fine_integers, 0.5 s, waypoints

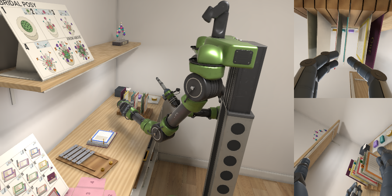R 318 -355 292, 59 -79 17, -35 -43 -83, 126, tips 0 -81 142, 12 79 144, -12 80 144. L 551 -360 143, -9 -98 -17, 100 -10 2, 18, tips 0 18 146, 12 -17 147, -12 -17 147. Base. Camera 155 1094 760, 17 -92 -36, -98 -20 6
31779,-35458,29225,-11298,16410,-23553,12610,0,-8116,14194,1152,7947,14367,-1151,7959,14369,55101,-36025,14307,14198,12711,-11709,1785,0,1762,14559,1151,-1745,14671,-1152,-1720,14677,0,0,0

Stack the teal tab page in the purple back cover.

31785,-35486,29216,-11299,16407,-23556,12610,0,-8120,14190,1151,7998,14344,-1152,8005,14352,55217,-40275,14975,14316,12596,-11669,295,0,869,14299,1152,-951,14476,-1152,-894,14483,-5,-10,1
